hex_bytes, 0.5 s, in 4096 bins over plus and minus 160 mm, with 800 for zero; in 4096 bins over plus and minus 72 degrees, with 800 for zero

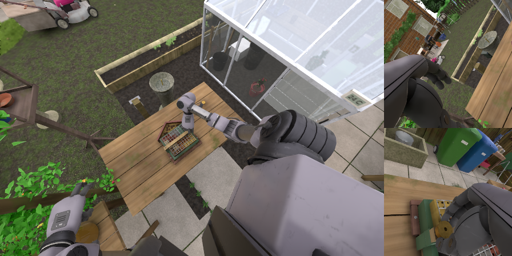R -8 835 324, -1 100 0, 0 0 -100, 27, tips 15 25 124, 22 67 125, 5 66 125, -11 41 66, -27 38 59. L -377 532 -71, -29 94 18, 18 24 -95, 72, tips 15 -4 124, 24 -90 126, 5 -90 125, -11 -40 66, -27 -38 59. Base. Head -60 69. Camera 954, 0 93 36, 100 0 0

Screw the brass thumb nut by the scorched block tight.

8027F880C8087FDB2CE7F80A8697F07FB7C17F68007CB7EF8018007E58038017E5800800800800800800410800800800800800800800800800800800800800800800800800800800800
